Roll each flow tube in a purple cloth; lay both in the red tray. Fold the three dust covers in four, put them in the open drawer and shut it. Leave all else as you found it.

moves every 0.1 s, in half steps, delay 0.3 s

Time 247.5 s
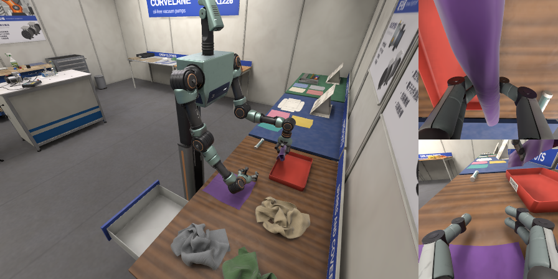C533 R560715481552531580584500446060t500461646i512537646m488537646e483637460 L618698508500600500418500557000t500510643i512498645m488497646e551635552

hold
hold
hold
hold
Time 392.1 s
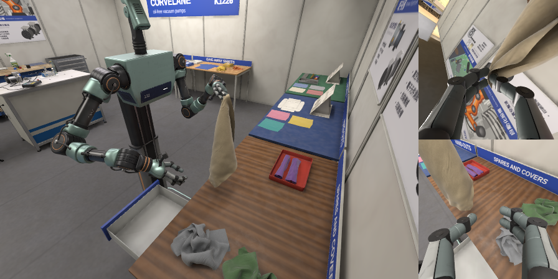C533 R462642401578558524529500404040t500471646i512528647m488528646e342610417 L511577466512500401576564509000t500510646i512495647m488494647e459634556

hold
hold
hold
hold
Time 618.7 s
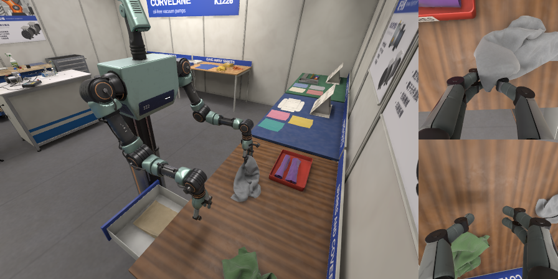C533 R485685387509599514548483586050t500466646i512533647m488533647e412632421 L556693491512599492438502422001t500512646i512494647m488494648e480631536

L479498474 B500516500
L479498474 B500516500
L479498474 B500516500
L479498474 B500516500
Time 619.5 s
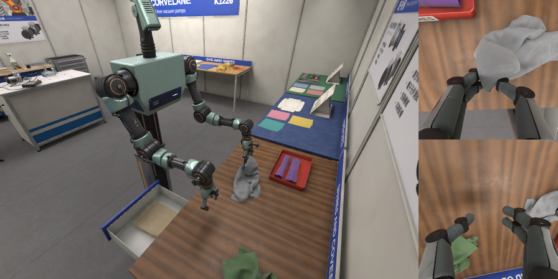C533 R493685399509599514548483586050t500466646i512533647m488533647e420632433 L555693491512599492438502422001t500512646i512494647m488494648e481634539

L481498478 B501514500
L484498481 B501513500
L484498481 B500512500
L486496482 B500511500
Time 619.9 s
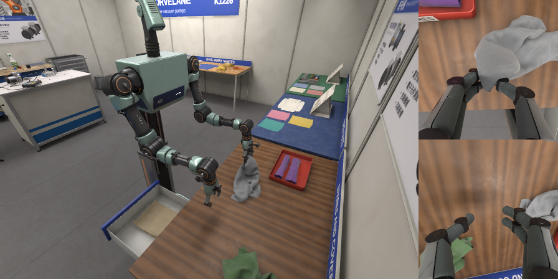C533 R497685404509599514548483586050t500466646i512533647m488533647e424632439 L556693491512599492438502422001t500512646i512494647m488494648e482635539

L485496482 B500511500
L485498484 B500510500
L487498484 B500510500
L488498485 B500509500
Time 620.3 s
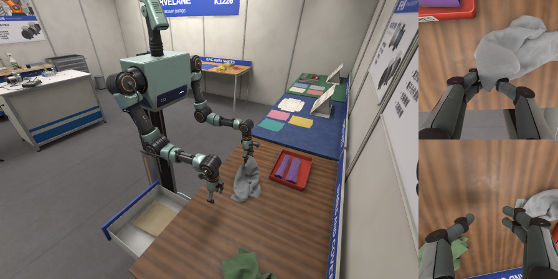C533 R500685409509599514548483586050t500466646i512533647m488533647e427632443 L556693491512599492438501422001t500512646i512494647m488494648e482635540

L490498487 B500508500
L489498489 B500507500
L489498489 B500507500
L490498491 B500506500
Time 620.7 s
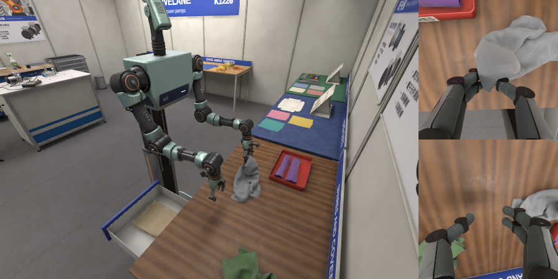C533 R502685412509599514548483586050t500466646i512533647m488533647e430632447 L556693491512599492438502422001t500512646i512494647m488494648e483635540

L493498494 B500505500
L493498494 B500504500
L493498494 B500503500
B500502500
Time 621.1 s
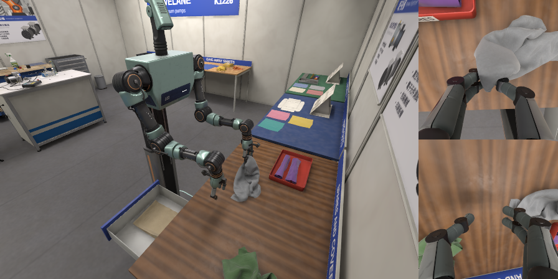C533 R504685414509599514548483586050t500466646i512533647m488533647e431632449 L556693491512599492438502422001t500512646i512494647m488494648e483635541

L497498499 B500502500
L497498499
hold
hold
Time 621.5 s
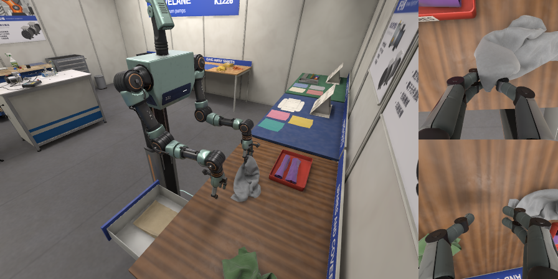C533 R505685416509599514548483586050t500466646i512533647m488533647e432632450 L556693491512599492438502422001t500512646i512494647m488494648e483635541

hold
R509504501501500497500 L504512520501500502500
R520508503502500495500 L511526539504500505500
R527508504503502492500 L514532546504500505500
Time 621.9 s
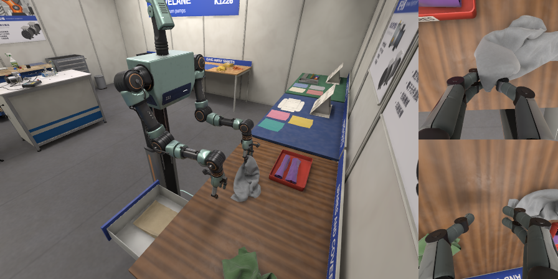C533 R505685416509599514548483586050t500466646i512533647m488533647e432632451 L556693491512599492438502422001t500512646i512494647m488494648e483635541

R528510506503502492500 L515530544501500504500
R526510505502500493500 L511530545502500506500
R525508503503500492500 L510530543504500505500
R525510503503500492500 L510530543504500505500
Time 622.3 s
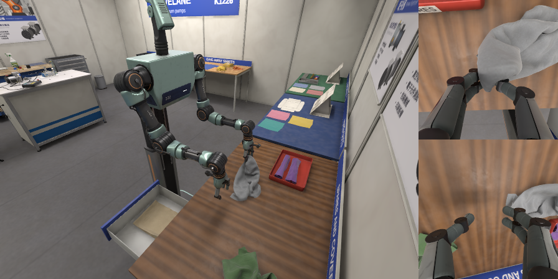C533 R510687416513598516548480586050t500466646i512533647m488533647e434631450 L558699499509599494437501422001t500512646i512494647m488494648e486635545

R524510501502502493500 L510530543502500506500
R525510503503502492500 L512530542502500506500
R526510505503500492500 L513530544504500505500
R525508503504500494500 L512530542504500505500
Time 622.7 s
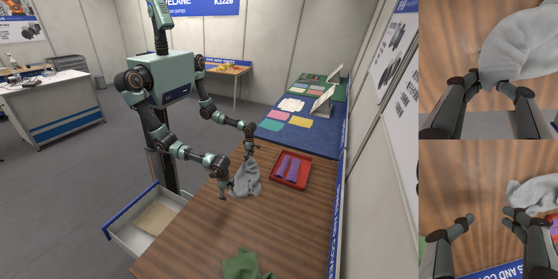C533 R516690417518597518547475585050t500466646i512533647m488533647e437630448 L561706508505600497437501422001t500512646i512494647m488494648e491634551

R522508502502502495500 L511528539503500503500
R511506502500502496500 L505516524501500502500
L499502509
hold
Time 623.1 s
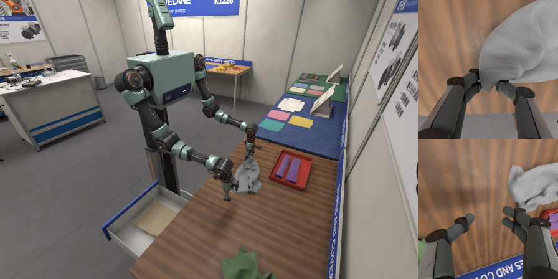C533 R522692417523595520546471584050t500466646i512533647m488533647e440628446 L564713518501600500437500422000t500512646i512494647m488494648e496633555

hold
hold
Lt500474485i500519489m500520489
Lt500489493i500504495m500505495
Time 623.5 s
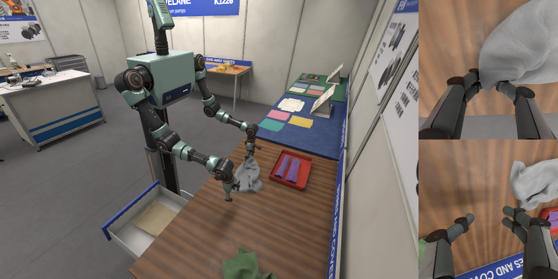C533 R523693418525595520546470584050t500466646i512533647m488533647e441628446 L564715520500600500437500422000t500512646i512494647m488494648e497633557

Lt500509499i500486499m500486499
Lt500518500i500480500m500481500
Lt500520501i500477501m500478500
Lt500513500i500487500m500486500
Lt500504500i500495500m500494500
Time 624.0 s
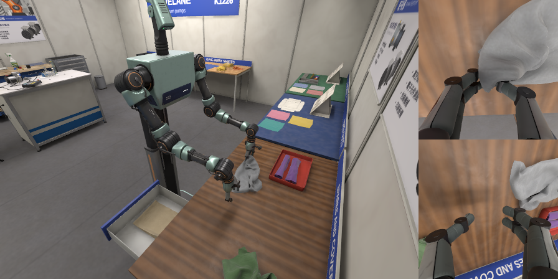C533 R523693418525595520546470584050t500466646i512533647m488533647e441628446 L564715520500600500437500422004t500512645i512491646m488491646e497633557

Lm500499500
Lt500499500m500501500
Lt500499500
hold
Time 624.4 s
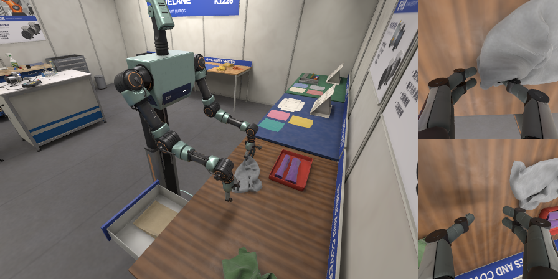C533 R523693418525595520546470584050t500466646i512533647m488533647e441628446 L564715520500600500437500422041t500530645i512472647m488471647e497633557

hold
L495478510t500507500i500493500m500493500
L492456523
L489450528
L492450523i500497500m500497500
L493448494
L497446465
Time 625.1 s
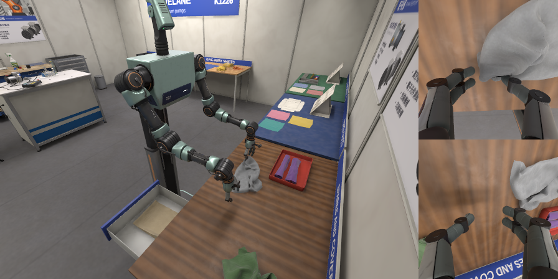C533 R523693418525595520546470584050t500466646i512533647m488533647e441628446 L564710522500600500437500422049t500534645i512468647m488468647e496633560

L499444449
L499444449
R497498499 L497442449
L496444452
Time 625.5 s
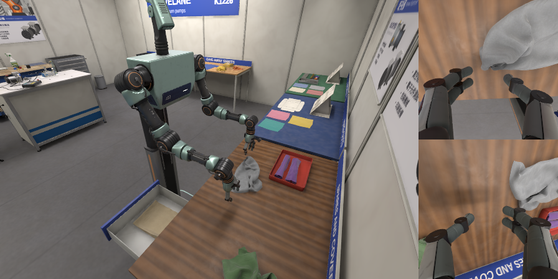C533 R523693418525595520546470584050t500466646i512533647m488533647e441628446 L563699521501600499437500422054t500536645i512465647m488465647e495633563

L497446454
L497444454
L498444451
L497448454
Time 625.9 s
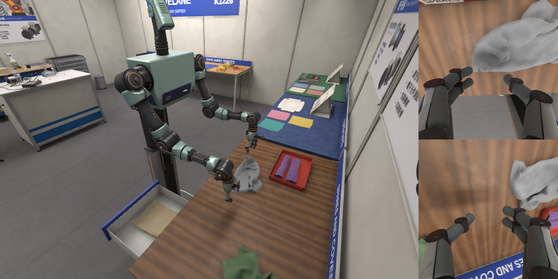C533 R523693417525595520546470584050t500466646i512533647m488533647e441628446 L563687510500600500437500422054t500536645i512465647m488465647e496633554

L497468471
L497488493
hold
hold
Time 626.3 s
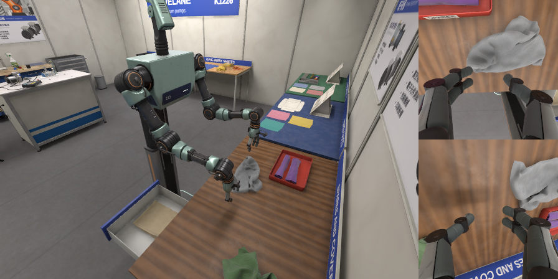C533 R523693418525595520546470584050t500466646i512533647m488533647e441628446 L563675499500600500437500422054t500536645i512465647m488465647e497632543

hold
hold
L500500500
hold
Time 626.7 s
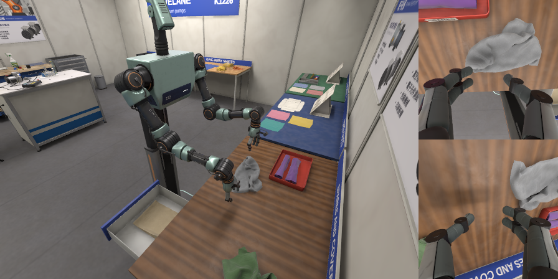C533 R523693418525595520546470584050t500466646i512533647m488533647e440628446 L563674498500600500437500422054t500536645i512465647m488465647e497631542

hold
hold
B500497500
B499487500
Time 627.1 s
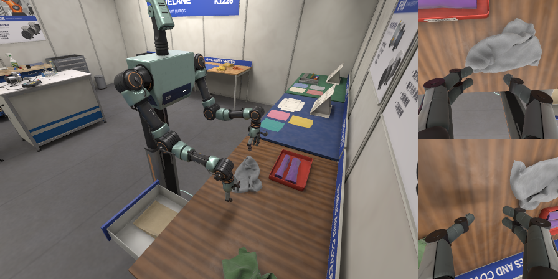C533 R523693417525595520546470584050t500466646i512533647m488533647e441628446 L563674498500600500437500422054t500536645i512465647m488465647e498631542

L496498500 B498473500
B496460500
B495450500
B495444501
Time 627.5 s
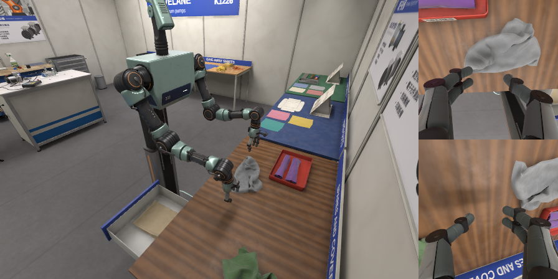C533 R522693416524595520546471584050t500466646i512533647m488533647e439628444 L562675497500600499437499422054t500536645i512465647m488465647e496631540

B495440501
L501500504 B495441501
B495445500
B496455500
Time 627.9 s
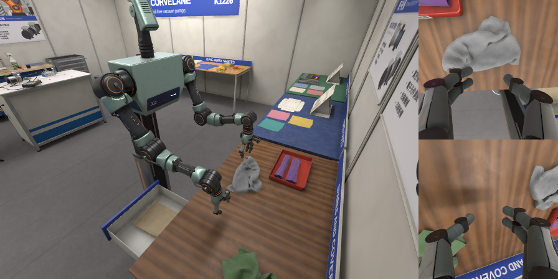C533 R506693397525595520546470584050t500466646i512533647m488533647e426628428 L546674478500600500437500422054t500536645i512465647m488465647e483631524

B497464500
B498477500
B499490500
hold
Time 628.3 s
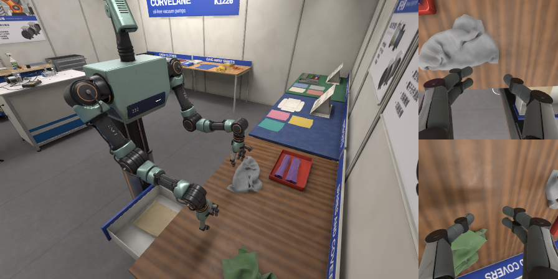C533 R492693379525595521546470584050t500466646i512533647m488533647e411628409 L531674460500600500438500422054t500536645i512465647m488465647e468631506

hold
hold
hold
hold
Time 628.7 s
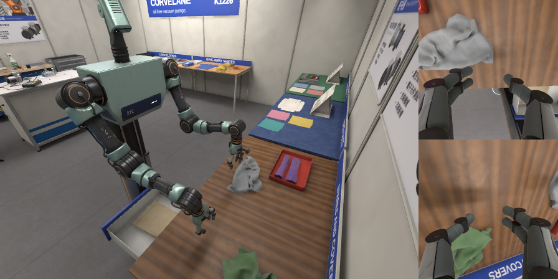C533 R490693376525595521546470584050t500466646i512533647m488533647e407628405 L529674457500600500437500422054t500536645i512465647m488465647e464631501

hold
hold
hold
hold
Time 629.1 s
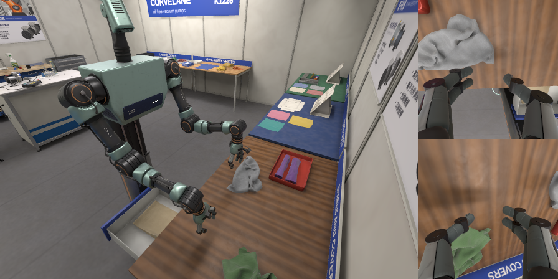C533 R490693376525595520546470584050t500466646i512533647m488533647e407628405 L529674457500600500438500422054t500536645i512465647m488465647e464631501

L490520502500512500500t500495500i500505500m500505500
L478540500500526500500
L473550498500532500500t500497500i500502500m500502500
L476550499500532500500t500490498i500508499m500508499
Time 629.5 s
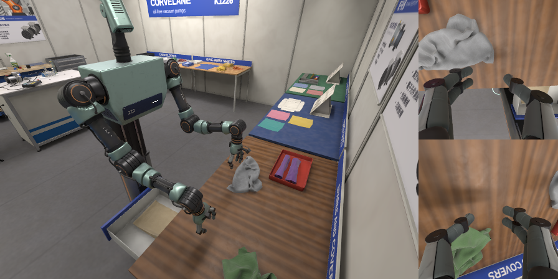C533 R490693376524595520546470584050t500466646i512533647m488533647e407628405 L529675457500600500437500423054t500536645i512465647m488465647e464631501

L477548501500530500500t500496499i500503499m500503499
L477548501499530498500t500491498i500508499m500508499
L477548501499530498500t500504501i500498501m500498501
L477550501500530500500i500497501m500497501
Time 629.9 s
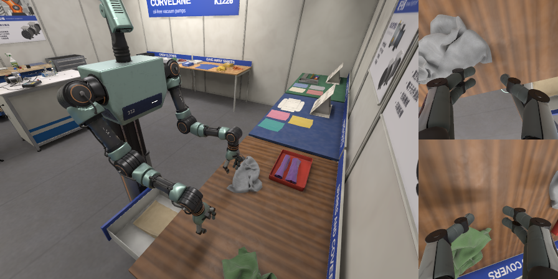C533 R490693376525595520546470584050t500466646i512533647m488533647e407628405 L524686457500600500420500440040t500528645i512471646m488471646e459633501

L478548500500530500500
L476548499500530500500
L476548499500530500500
L478544500500528500500
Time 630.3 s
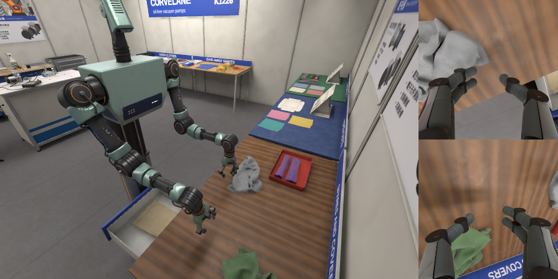C533 R490693376525595520546470584050t500466646i512533647m488533647e407628405 L520697457500600500409500459041t500530645i512471647m488471647e454634502

L486526501500516500500
L494508502499506498500
hold
hold
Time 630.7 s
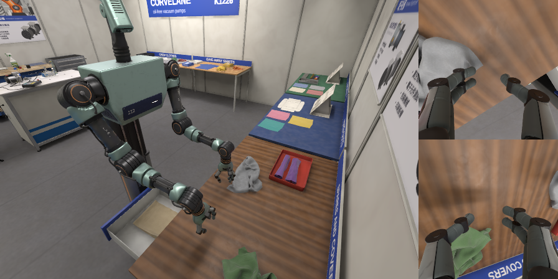C533 R490693376525595520546470584050t500466646i512533647m488533647e407628405 L515708457499600500402499480043t500531645i512470647m488470647e451635501

hold
hold
hold
L500496500
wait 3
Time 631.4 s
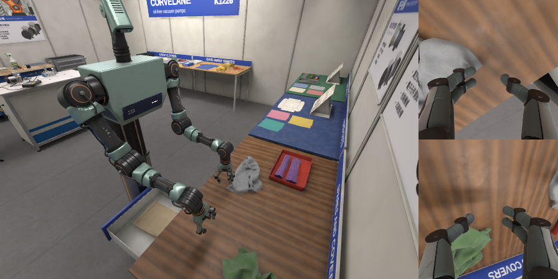C533 R490693376525595520546470584050t500466646i512533647m488533647e407628404 L515708457500600500402500481043t500531645i512470647m488470647e450635501

L506504504500486500500t500495500i500505500m500505500
L516510507500470500500
L520512507500466500500t500495500i500505500m500505500
L520512507500466500500t500495499i500505499m500505499
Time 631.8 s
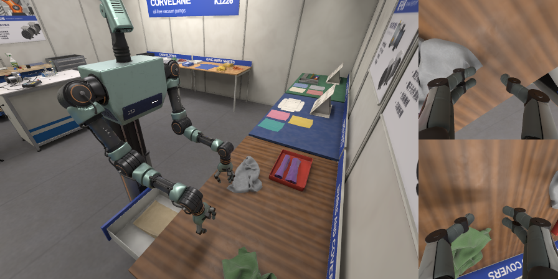C533 R490693376525595520546470584050t500466646i512533647m488533647e407628404 L515708457500600500402500479043t500531645i512470647m488471647e450635501

L519512505500466500500t500499500i500501500m500501500
L518510508500466500500
L518510508500468500500
L517512506500468500500
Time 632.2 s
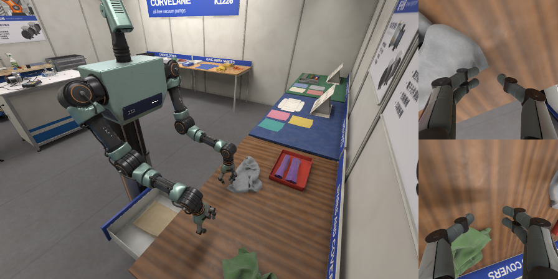C533 R490693376524595520546470584050t500466646i512533647m488533647e407628404 L520711458500600500411500455030t500524645i512477646m488477646e455634502

L519510505499466498500
L518512508499470498500
L513516506500482500500
L503520503
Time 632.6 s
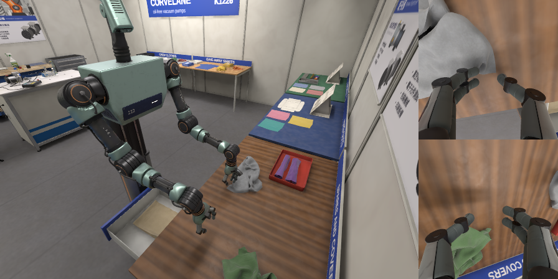C533 R490693376525595520546470584050t500466646i512533647m488533647e407628405 L524714459500600500425500434031t500525645i512476647m488476647e460633501

L499522503
L501520502
L501516502
L498510501
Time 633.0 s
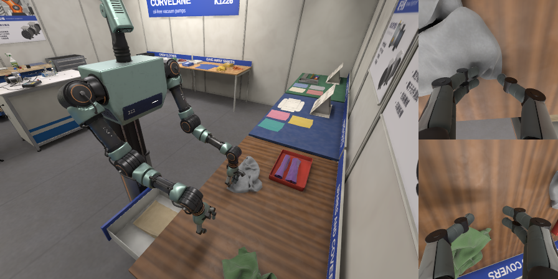C533 R490693376524595520546470584050t500466646i512533647m488533647e407628405 L527718460500600500433500426031t500525645i512476647m488476647e464631500

L498508501
L496508501
hold
hold
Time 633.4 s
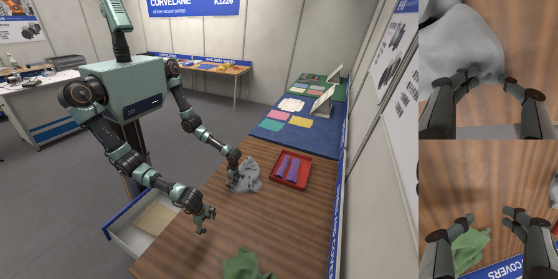C533 R490693376525595520546470584050t500466646i512533647m488533647e407628405 L527722460500600500433500426032t500525645i512476647m488476647e466630499

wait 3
Lt500496500i500505500m500504500
L498502501
Lt500496500i500505500m500504500
Lt500496500i500505500m500504500
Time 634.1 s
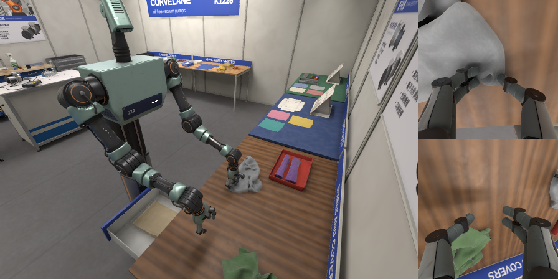C533 R490693376525595520546470584050t500466646i512533647m488533647e407628405 L527723461500600500433500426032t500525645i512476647m488476646e466630499

Lt500496500i500505500m500504500
L496502501500500500500t500496501i500505500
Lt500496500i500505500m500503501
Lt500495500i500505500m500503501
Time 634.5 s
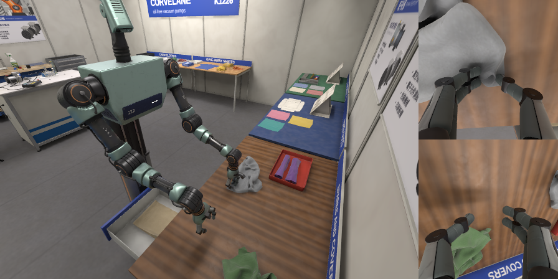C533 R490693376525595520546470584050t500466646i512533647m488533647e407628404 L528723461500600500433500426023t500520645i512480647m488481646e467630499

L494502500500500500500t500494500i500506500m500504501
Lt500495500i500506500m500504501
L496504501t500494499i500506499m500505500
L496504501500500500500t500494499i500507499m500505500
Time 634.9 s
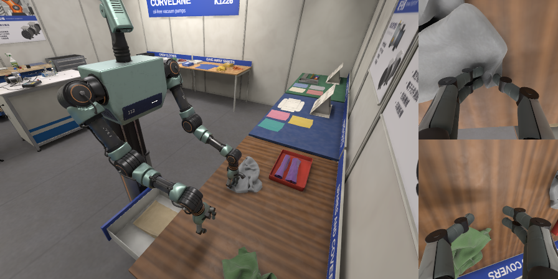C533 R490693376525595520546470584050t500466646i512533647m488533647e407628404 L528723461500600501433501426014t500516646i512485647m488485646e467630499

Lt500494499i500507499m500505500
Lt500499499i500504499m500501500
Lt500488495i500510496m500509497
Lt500478489i500518492m500516493
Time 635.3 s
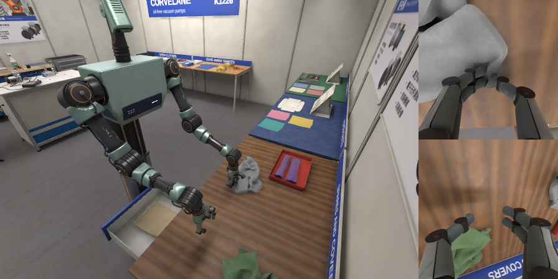C533 R490693376525595520546470584050t500466646i512533647m488533647e407628404 L528723461501600501433501426007t500512646i512488647m488488647e466630499

Lt500471483i500523488m500522489
Lt500474485m500518491
Li500520490
hold
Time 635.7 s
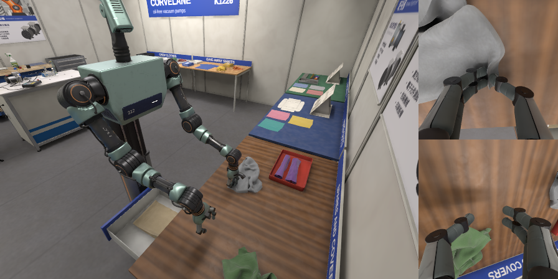C533 R490693376525595520546470584050t500466646i512533647m488533647e407628404 L528723460501600501433501426000t500508645i512492646m488492646e466630499

L495502504
L495496504
L498488505
L500484504
L501480502498500501500
L501480502
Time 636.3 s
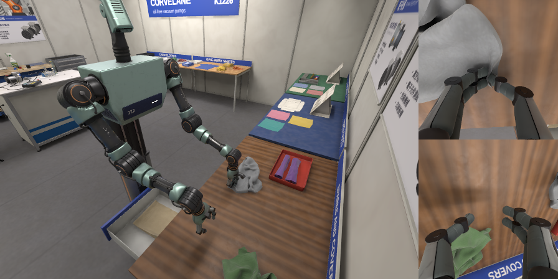C533 R490693376525595520546470584050t500466646i512533647m488533647e407628404 L528722461501600501433501426000t500508645i512493646m488492646e466630499

L501480504
L505464507
L509448512
L510442515
